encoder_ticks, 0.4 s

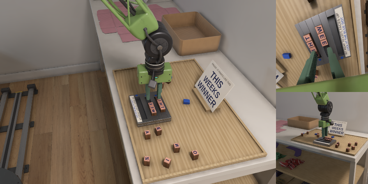R joints 1 44 98 0 38 92, 891 -11 54, 0 0 -100, -100 5 0, 29. Torso joints 607. Camera 725 -653 651, 13 75 -65, 98 -17 -1
2056,2549,3166,2044,2475,3097,29,607

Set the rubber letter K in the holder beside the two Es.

1994,2596,3046,2045,2551,3492,30,607
